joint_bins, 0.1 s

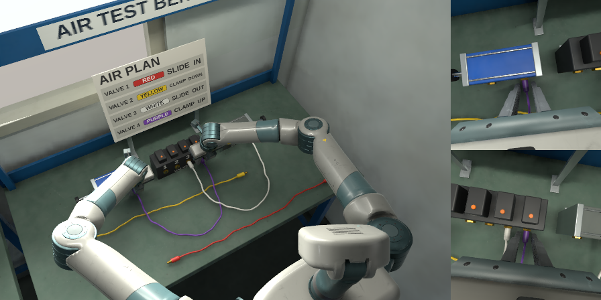R joints 77 20 -94 76 -114 71 -119, 751 -88 912, 27 1 -96, 1 -100 0, 30. L joints 86 30 -110 82 -105 59 -120, 748 201 911, 27 1 -96, 1 -100 -1, 30. Torso joints 813. Base. Camera -8 328 2235, 47 -33 -82, -50 -86 5

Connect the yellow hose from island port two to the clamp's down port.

129 129 128 131 128 129 130 61 130 129 128 131 127 129 130 61 128 128 128 128
